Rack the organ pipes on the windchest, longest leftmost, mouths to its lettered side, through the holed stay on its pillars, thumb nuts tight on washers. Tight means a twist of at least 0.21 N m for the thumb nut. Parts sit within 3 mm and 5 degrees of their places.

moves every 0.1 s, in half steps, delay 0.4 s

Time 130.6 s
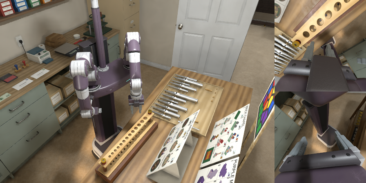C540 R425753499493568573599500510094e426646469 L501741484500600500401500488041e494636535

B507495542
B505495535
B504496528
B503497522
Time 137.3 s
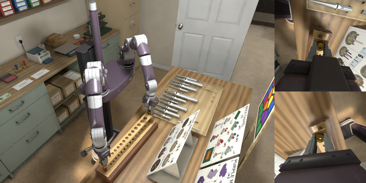C540 R455751399500600501440499580027e447646450 L523750493501600499582499442025e505642538

R500498502500616500500 L500498502500608500500
R500498502500614500500 L500498502500608500500
R500498502500614498500 L500498502500608500500
R500498502498616498500 L500498502500608500500
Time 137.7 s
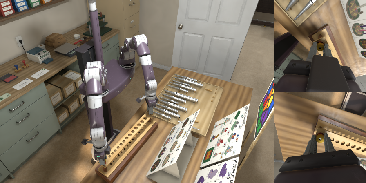C540 R455751400500600501518499598027e447646450 L523750494501600499517499401025e505642538

R500498502500616500500 L500498502500608500500
R498498502500616500500 L500498502500608500500
R498498500500614500500 L500498502500608500500
R498498500500614500500 L500498502500608500500
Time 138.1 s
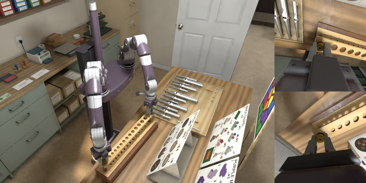C540 R455751400500600500590500544027e447646451 L523750494500600499435500424025e505642538

R498498500500614500500 L500498502500608500500
R498498500498614500500 L500498502500606500500
R498498500498610500500 L500498502500602500500
R498498502498584500500 L500498502500578500500
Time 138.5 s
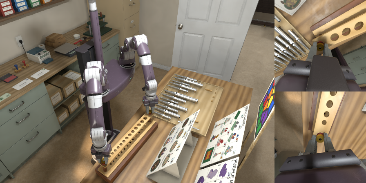C540 R455751400500600500596500473027e447646451 L523750494500600499401500483025e505642538

R498498502500558500500 L500498502500554500500
R498498502500542500500 L500498502500540500500
R498498502498538500500 L498498502500536500500
R498498502498536500500 L498498502500534500500
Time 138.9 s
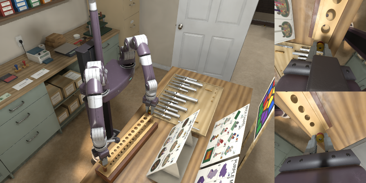C540 R455751400500600500548500412027e447646451 L523750494500600499416501554025e505643538

R498498502500542500500 L498498502500540500500
R498498502500568500500 L498498502500564500500
R498498502500598500500 L498498502500590500500
R498498502500612500500 L498498502500604500500
